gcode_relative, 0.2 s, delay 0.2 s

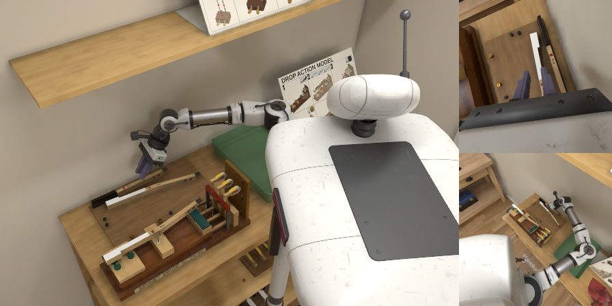R 552 571 974, -24 51 -83, 91 41 -1, 23. Base. Camera -562 379 2093, 73 -8 -68, -10 -100 1

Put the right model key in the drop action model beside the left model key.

G91 G1 X-0.1 Y0.5 Z-11.8
